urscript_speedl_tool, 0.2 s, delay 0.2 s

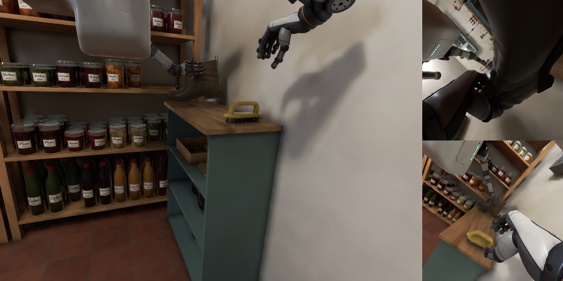R 163 -45 701, -21 91 37, -44 -42 79, 48, tips 14 16 124, 21 78 125, 4 79 125, -12 79 122, -27 81 109. L -42 2 1232, 98 -7 -19, 19 -1 98, 58, tips 16 -15 124, 21 -88 126, 4 -87 125, -13 -85 121, -28 -86 109. Camera 982, 2 29 96, 100 -6 0

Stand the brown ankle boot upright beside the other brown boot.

speedl(in_tool([0.002, -0.001, 0.000, 0.00, 0.00, 0.00]), a=5) # right
rq_move(128) # right
set_thumb([0.000, 0.000, 0.000]) # right
set_index([0.000, 0.000, 0.000]) # right
set_middle([0.000, 0.000, 0.000]) # right
set_ring([0.000, 0.000, 0.000]) # right
set_little([0.000, 0.000, 0.000]) # right
speedl(in_tool([-0.034, -0.101, -0.100, -0.16, 0.25, 0.03]), a=5) # left
rq_move(141) # left
set_thumb([-0.005, 0.000, -0.005]) # left
set_index([0.000, 0.000, 0.000]) # left
set_middle([0.000, 0.000, 0.000]) # left
set_ring([0.005, 0.004, 0.002]) # left
set_little([0.000, 0.000, 0.000]) # left
